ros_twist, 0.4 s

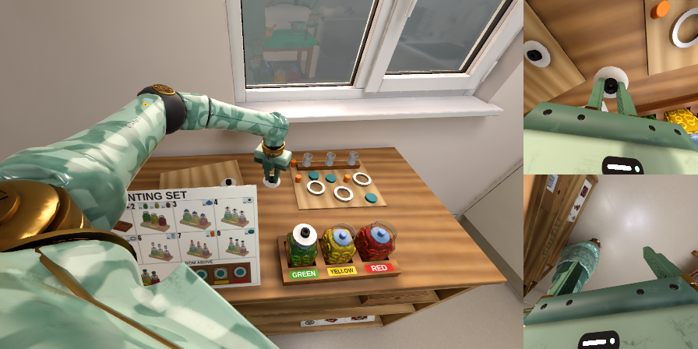R 358 -444 235, 0 0 -100, 0 -100 0, 110. L 532 316 122, 0 0 -100, 18 -98 0, 22. Base. Head 36 45. Camera 105 48 644, 57 42 -71, 59 -81 0

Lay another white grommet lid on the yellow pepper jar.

right_twist: {linear: {x: 0.000, y: 0.000, z: 0.000}, angular: {x: 0.00, y: 0.00, z: 0.00}}
right_gripper: {position: 0.110}
left_twist: {linear: {x: 0.009, y: -0.233, z: 0.065}, angular: {x: 0.00, y: 0.00, z: 0.00}}
left_gripper: {position: 0.012}
cmd_vel: {linear: {x: 0.000, y: 0.000}, angular: {z: 0.000}}
head: {pan: 0.00, tilt: 0.00}
